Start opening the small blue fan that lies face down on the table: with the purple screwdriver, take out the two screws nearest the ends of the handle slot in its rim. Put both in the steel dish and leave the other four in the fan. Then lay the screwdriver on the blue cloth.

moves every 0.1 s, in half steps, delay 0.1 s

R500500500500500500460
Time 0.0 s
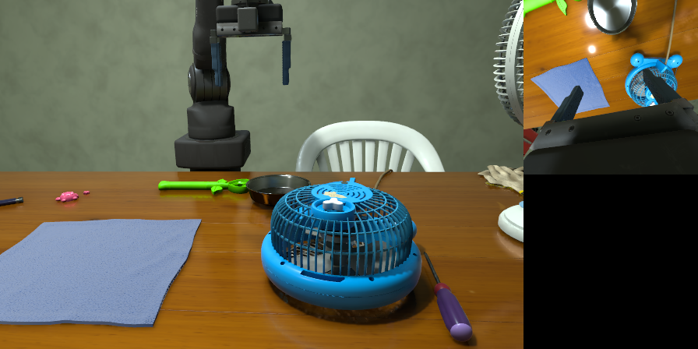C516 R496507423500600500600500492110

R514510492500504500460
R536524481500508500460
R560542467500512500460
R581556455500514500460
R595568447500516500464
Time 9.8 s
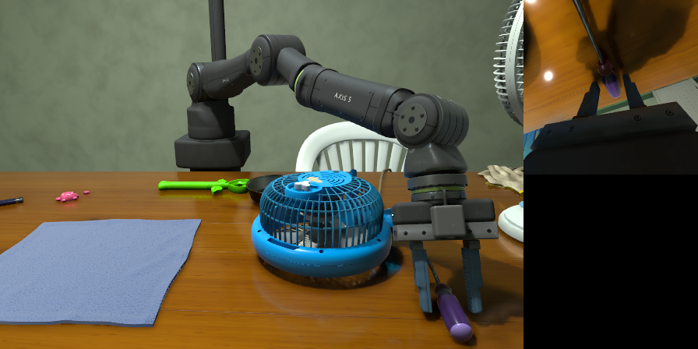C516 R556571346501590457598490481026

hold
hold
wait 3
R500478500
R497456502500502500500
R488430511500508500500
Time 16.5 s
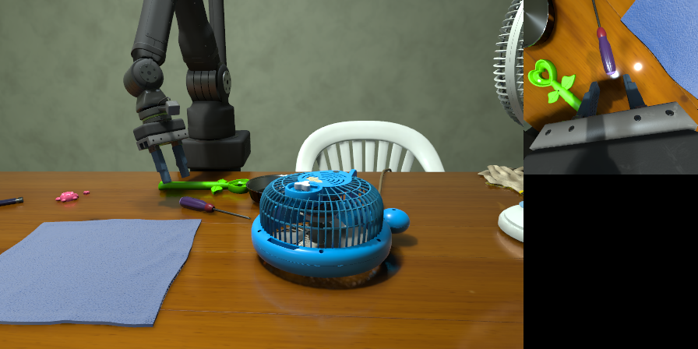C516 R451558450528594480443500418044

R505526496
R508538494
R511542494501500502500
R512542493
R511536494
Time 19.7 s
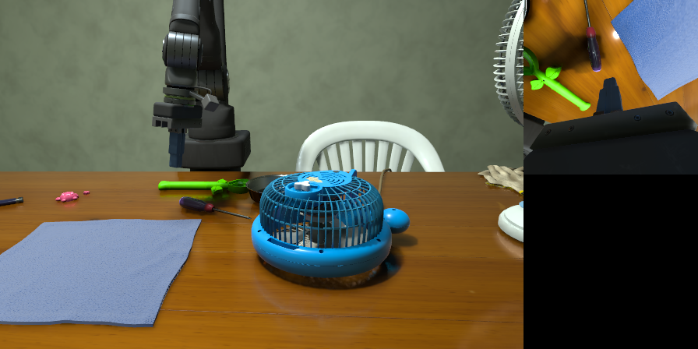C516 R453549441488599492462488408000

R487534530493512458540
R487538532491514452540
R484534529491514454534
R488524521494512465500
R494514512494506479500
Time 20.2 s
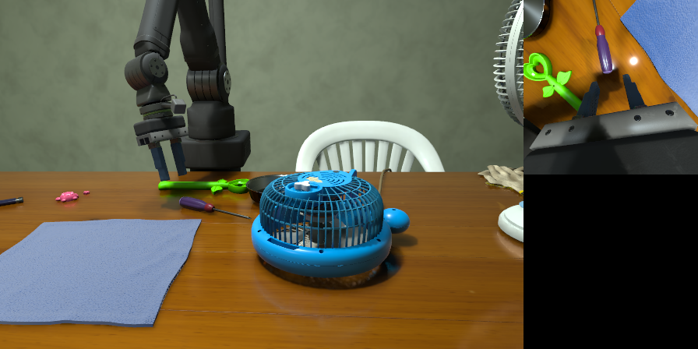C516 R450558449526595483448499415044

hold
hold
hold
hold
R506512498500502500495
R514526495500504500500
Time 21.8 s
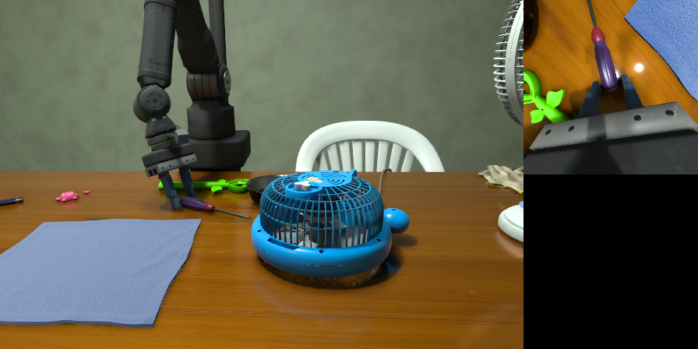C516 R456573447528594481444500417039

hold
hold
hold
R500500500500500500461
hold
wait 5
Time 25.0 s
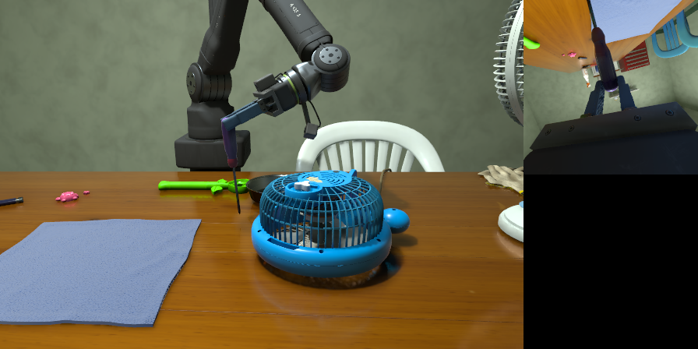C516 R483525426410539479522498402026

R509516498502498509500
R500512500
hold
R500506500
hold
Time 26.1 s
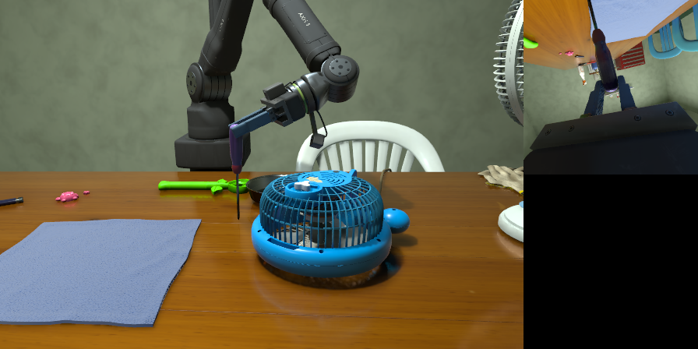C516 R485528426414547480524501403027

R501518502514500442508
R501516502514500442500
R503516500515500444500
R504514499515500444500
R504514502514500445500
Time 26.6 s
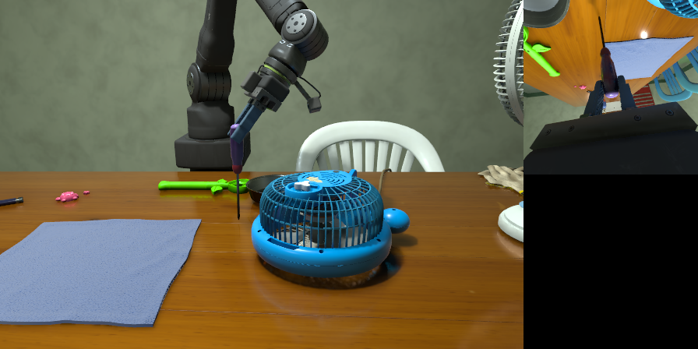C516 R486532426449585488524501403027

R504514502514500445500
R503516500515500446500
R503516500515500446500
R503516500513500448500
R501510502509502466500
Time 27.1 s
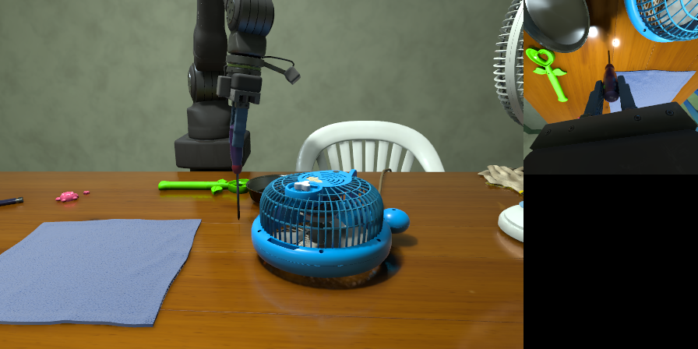C516 R487535426494600499524500403026

R500506500
hold
hold
R501512502
R501522502
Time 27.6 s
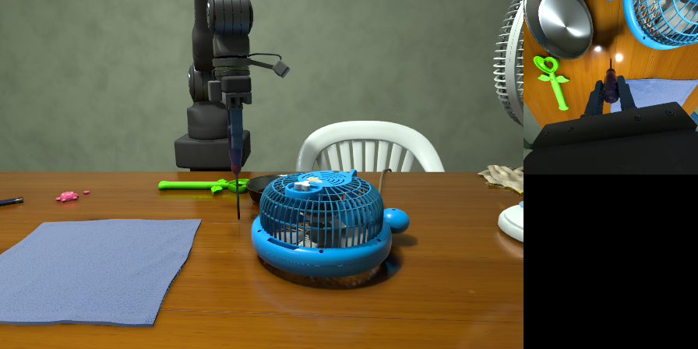C516 R487536426500600500523500403026

R500528500
R498528501
R498524501500500500508
R501524502
R501518502
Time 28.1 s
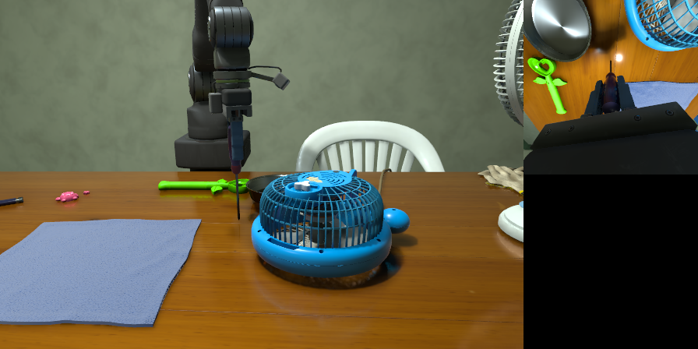C516 R487542426500600500523500403025

hold
R500502500500500500497
hold
hold
hold
R500498500500500500490
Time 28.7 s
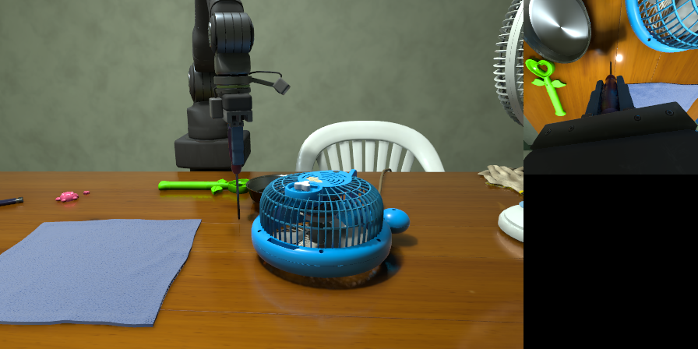C516 R487543426500600500523500403023

R500496500500500500490
R500484500500500500490
R501472494500504500500
R505470476500526500500
R510472453500550500500
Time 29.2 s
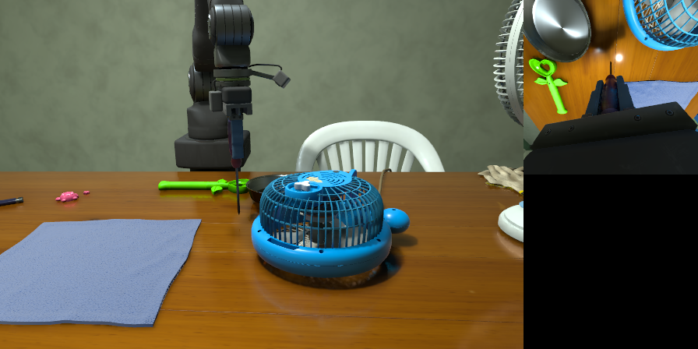C516 R487538424500600500516500401023

R517466425500570500500
R521460407500580500500
R522456396500586500500
R522456396500586500500
R525458396500586500500
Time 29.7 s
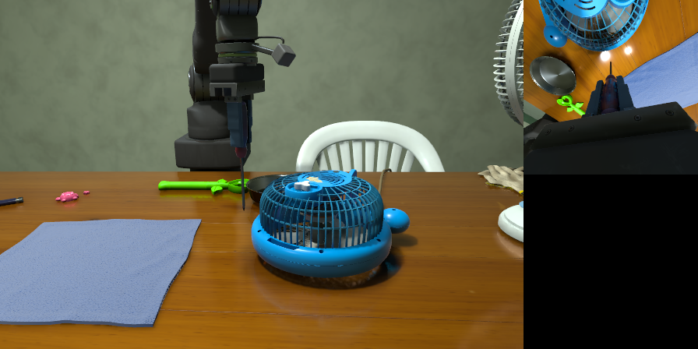C516 R492528400500600501446501416023

R527464405498582501500
R528482424498576501500
R527500452500562500500
R516506478500536500500
hold
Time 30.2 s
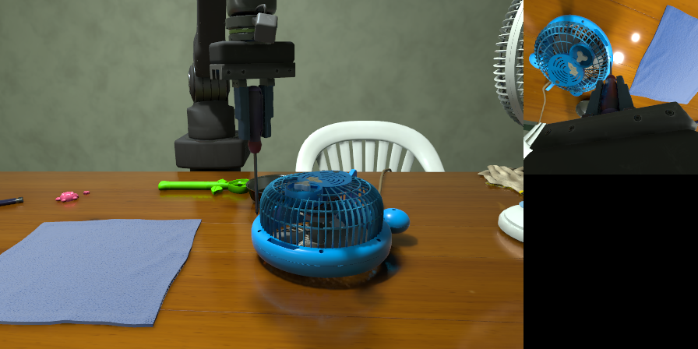C516 R498524384500600501409500458023

hold
hold
hold
R502514499
R502528496
R502530496
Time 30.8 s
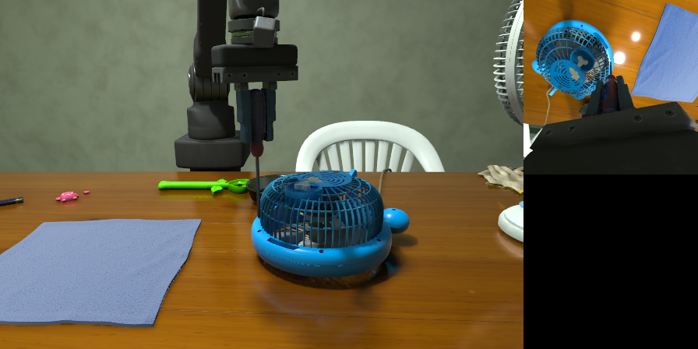C516 R498526383500600501408500460023

R500522500
R501514502
R500512500
R500508500
R500508500
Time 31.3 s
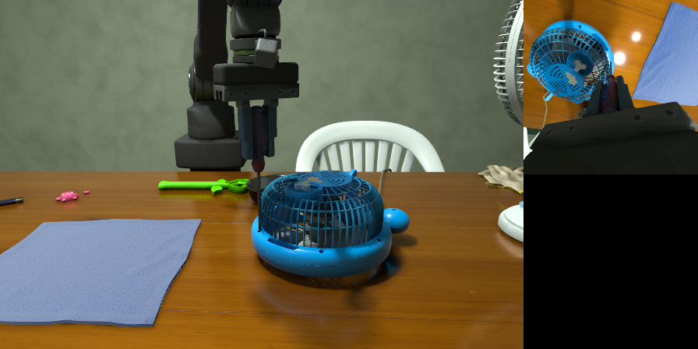C516 R498531383500600501408500460023

R500504500499502498500
hold
hold
hold
R500506503
R499508506500494500500
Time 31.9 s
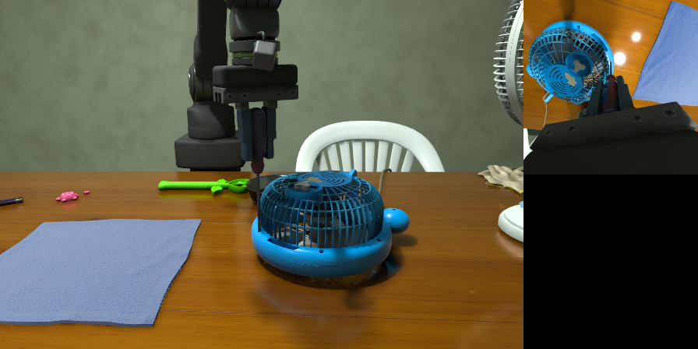C516 R498531383500600500408500461023

R499508506500460500500
R501508504503424500500
R501508504503400500500
R501508504503386500500
R501508504503380500500
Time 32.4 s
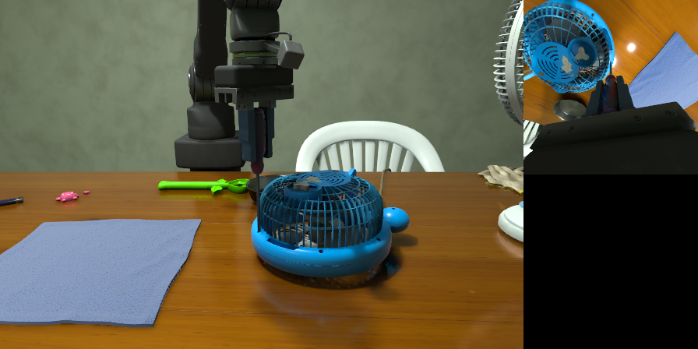C516 R498532384500600499444499417023

R501508504503378500500
R501508504503380500500
R501506504504380499500
R499508506504378499500
R499508506503378500500
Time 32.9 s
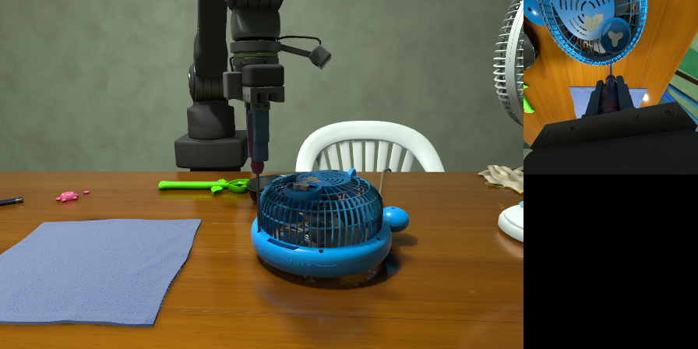C516 R498531384500600499547499412023

R499508506503378500500
R498508504506378501500
R498508504506380501500
R499508506504380502500
R499508506503378500500
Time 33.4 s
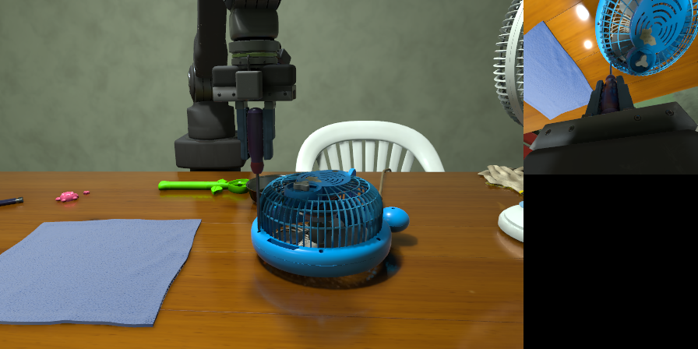C516 R498531384500600498600500501023

R498508504504378502500
R498508504504380502500
R498508504504378502500
R498508504504380502500
R498508501504378502500
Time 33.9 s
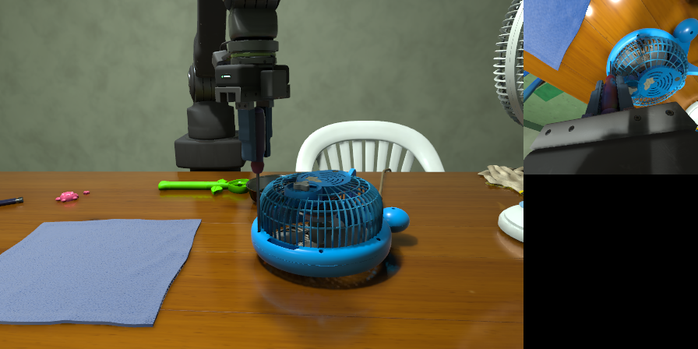C516 R498531384500600498545501589023

R500508503504378502500
R500508503504380502500
R500508503503378500500
R500508503503380500500
R500508503503380500500
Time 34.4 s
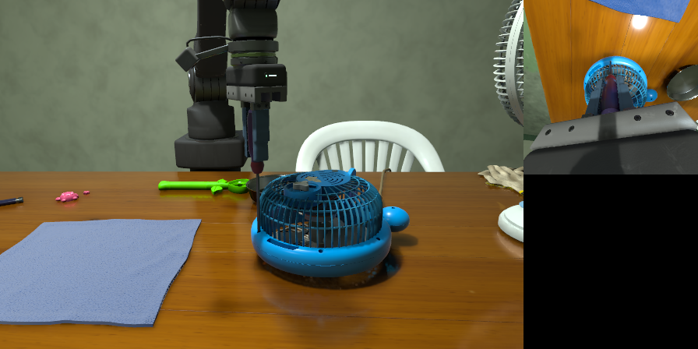C516 R498531384501600499441501581023

R501508502503380500500
R501508502503390500500
R501508502503404500500
R503504500503438500500
R503502498
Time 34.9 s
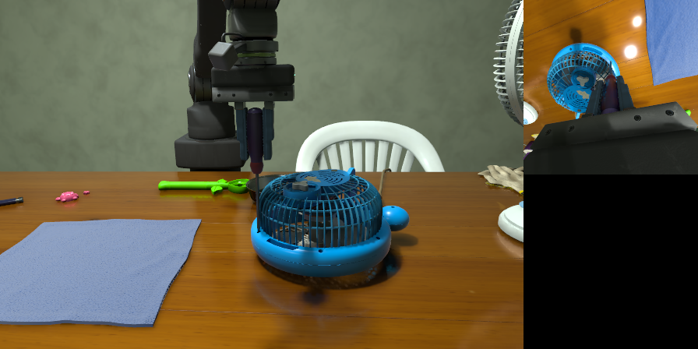C516 R498531383500600499400500498023

R502502499
hold
hold
R500496500
R500490500500506500500
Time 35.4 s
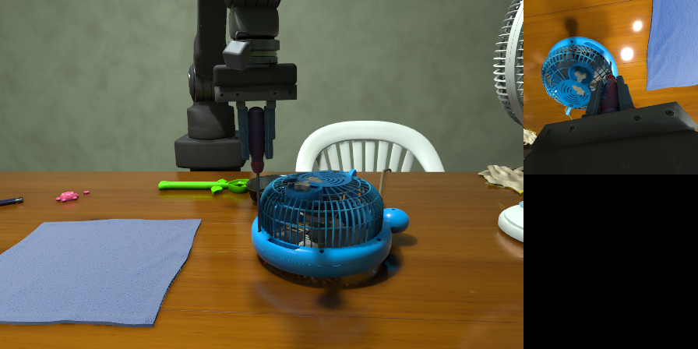C516 R498531383500600500400500494023

R500490500500538500500
R500496500500574500500
R500500500500600500500
R498500501500614500500
R498498501500618500500
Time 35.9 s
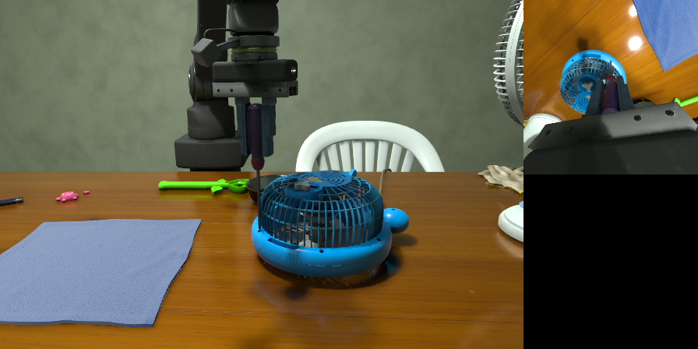C516 R498530383500600500419500558023

R498498501501620502500
R501500502501620502500
R501500502500616500500
R501500502500618500500
R500500500500620500500
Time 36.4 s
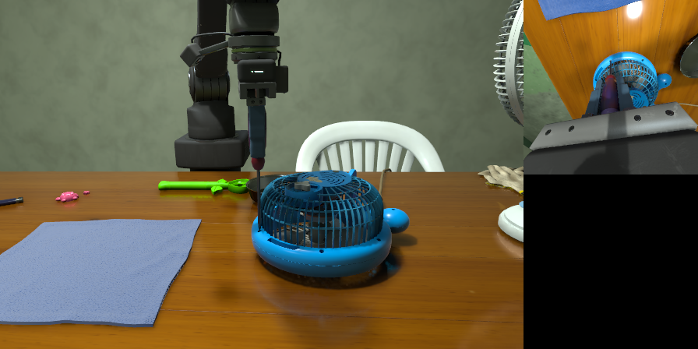C516 R498530383500600500515500599023

R501500502500618500500
R501498502500618500500
R501498502500618500500
R500500500500620500500
R500500500500620500500
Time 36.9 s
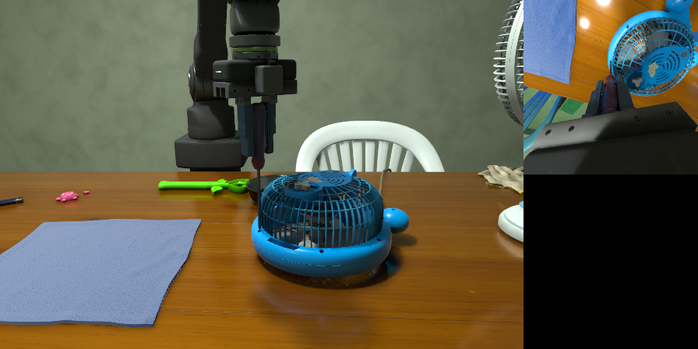C516 R498530384500600500591500543023

R502500499502618499500
R502500499502620499500
R502500499500618500500
R502500499498618501500
R502500499500618500500
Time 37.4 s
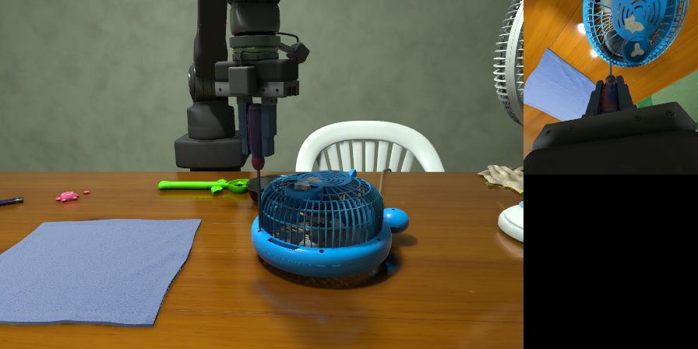C516 R499530383500600500573500431023

R499500498500620500500
R499498498500620500500
R500498500500618500500
R499500498500618500500
R499500498500618500500
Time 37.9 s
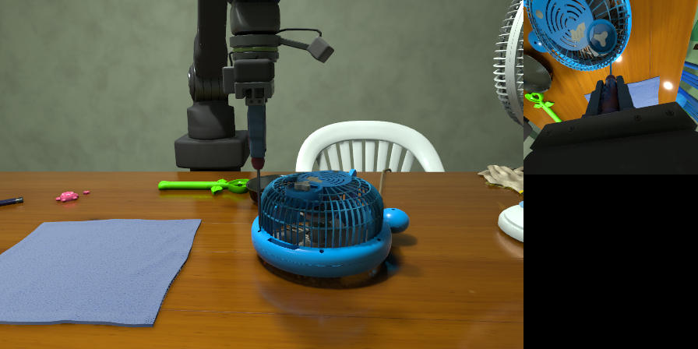C516 R498530383500600500473500404023

R499500498500618500500
R500500500500610500500
R500500500500594500500
R500500500500558500500
hold
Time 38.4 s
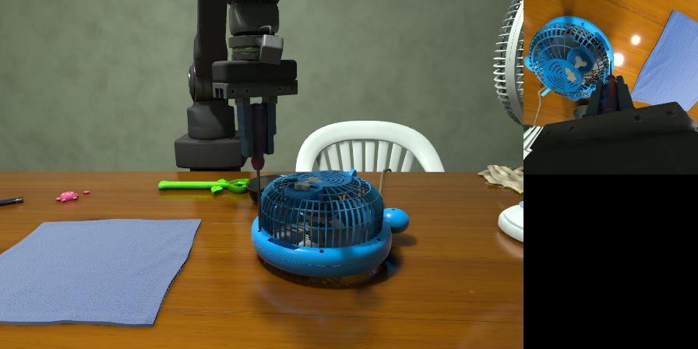C516 R498530383501600500410500457023

hold
hold
R500504500
R498510501
R498512504
R498510507500494500500
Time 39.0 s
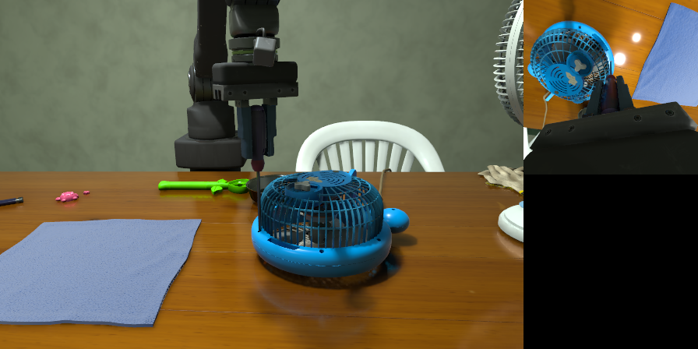C516 R498531383501600500408500460023

R498510507501462502500
R501506504503426500500
R500506503503400500500
R500508503503386500500
R501506504503380500500
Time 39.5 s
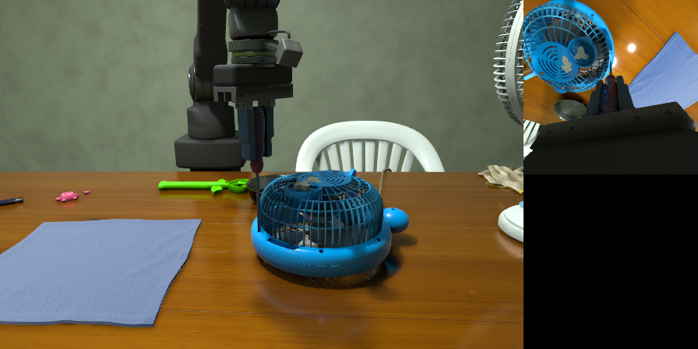C516 R498531384501600499444499417023

R501506504501380502500
R501506504501378502500
R501508504504378502500
R500508503504378502500
R499508506503382500500
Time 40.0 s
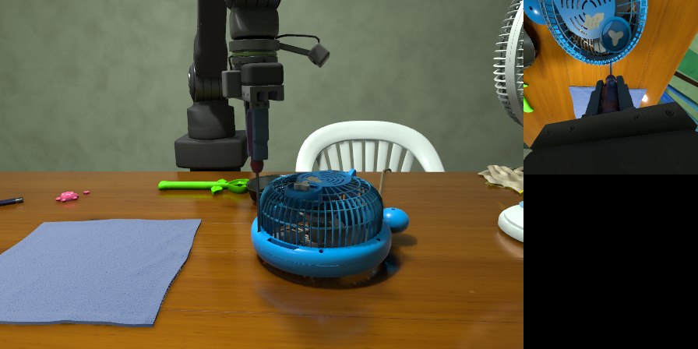C516 R498531384500600499548499412023

R498506504503380500500
R498506504503380500500
R498508504504378502500
R498508504504380502500
R498508504504380502500
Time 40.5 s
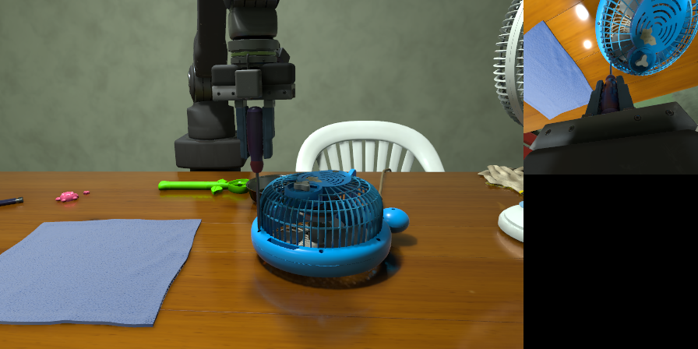C516 R498531384500600498600499491023

R498508504504378502500
R498508504504380502500
R498508504504378502500
R498508504504378502500
R500508503504380502500
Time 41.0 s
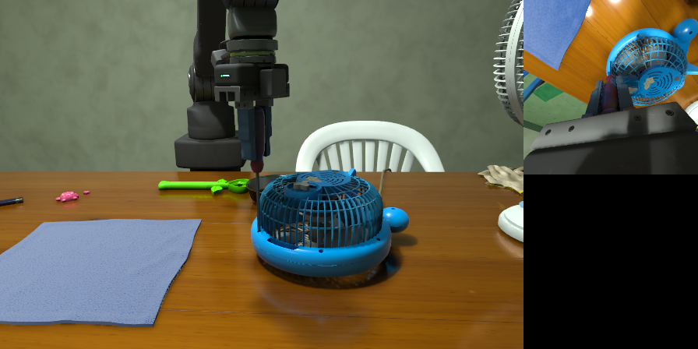C516 R498531384501600499554501584023

R500508503504380502500
R500508503503378500500
R500508503503378500500
R500508503503380500500
R500508503501378502500
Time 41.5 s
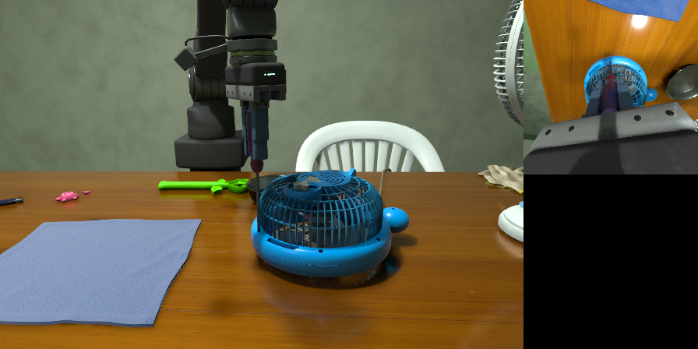C516 R497531384501600499441501581023

R501508502501380502500
R501508502504386502500
R501508502503402500500
R502504499503442500500
R503500498503478500500
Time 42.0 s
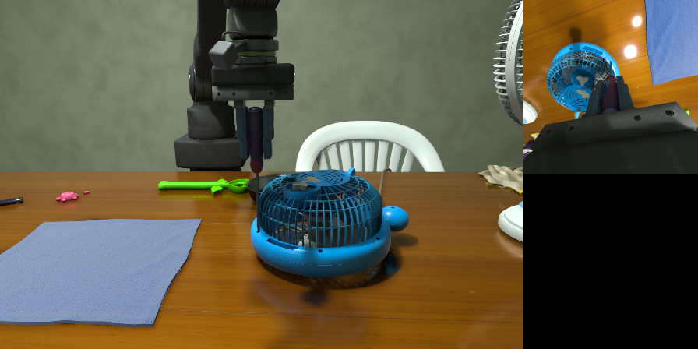C516 R498531383500600499400500498023

R500502497
hold
hold
R500494500
R500490500500506500500
